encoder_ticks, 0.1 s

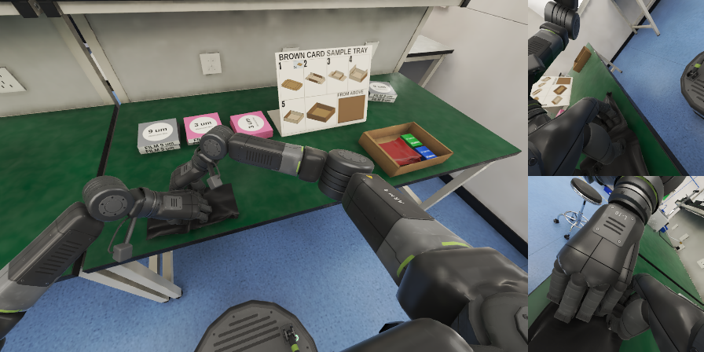R joints 75 15 -76 78 85 -59 -31, 515 70 14, 0 1 -100, 7 100 1, 26, tips 15 30 123, 21 70 124, 4 72 125, -13 70 121, -27 72 110. L joints 48 38 -48 112 72 -70 -44, 436 73 15, 19 -4 -98, 7 100 -3, 28, tips 15 -28 123, 21 -71 124, 4 -73 124, -12 -70 121, -28 -72 110. Torso joints 189. Base. Head -17 43. Camera 147 -24 535, 58 -22 -78, -29 -96 5
2901,2218,1187,2931,3010,1379,1690,26,15,30,123,21,70,124,4,72,125,-13,70,121,-27,72,110,2592,2477,1498,3319,2873,1248,1546,28,15,-28,123,21,-71,124,4,-73,124,-12,-70,121,-28,-72,110,189,0,0,2048,1852,2537

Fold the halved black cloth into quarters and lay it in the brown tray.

2898,2218,1186,2929,3010,1381,1687,33,15,23,125,21,72,125,4,72,125,-13,72,122,-27,74,110,2590,2476,1495,3316,2868,1249,1544,34,15,-22,125,21,-72,126,4,-73,125,-12,-72,121,-28,-74,110,189,0,0,2048,1851,2537
